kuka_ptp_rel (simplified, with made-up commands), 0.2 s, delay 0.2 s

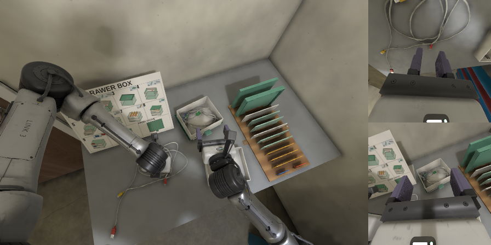R joints 16 22 -53 129 -18 -62 -137, 439 -14 267, 87 38 -32, 40 -91 0, 85. L joints 78 34 -127 130 52 -65 122, 291 140 124, 0 0 -100, 24 -97 0, 32. Torso joints 577. Base. Head 17 66. Camera 217 17 803, 39 12 -91, 29 -96 0

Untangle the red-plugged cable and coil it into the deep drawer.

R: PTP_REL {A1 -0.03, A2 -0.01, A3 -0.01, A4 -0.05, A5 -0.05, A6 0.06, A7 0.03}
L: PTP_REL {A1 -4.32, A2 -2.35, A3 -1.27, A4 -3.29, A5 -4.14, A6 0.56, A7 2.32}
